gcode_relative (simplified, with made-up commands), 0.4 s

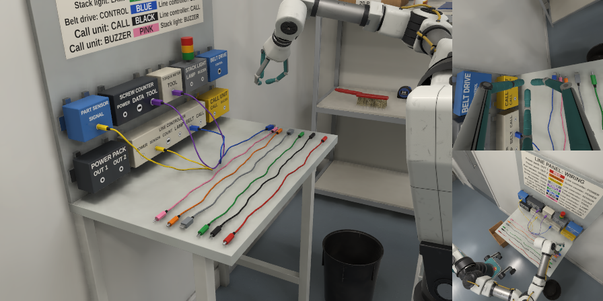R 699 -487 185, 54 -38 -75, -61 44 -66, 18, tips 0 -15 200, 13 7 199, -13 7 199. Base. Camera -56 759 584, 54 -73 -41, -81 -58 -4

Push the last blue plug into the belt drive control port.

G91 G1 X-3.2 Y-1.7 Z-26.5 A-0.5 B-0.8 C-15.7 S17.4
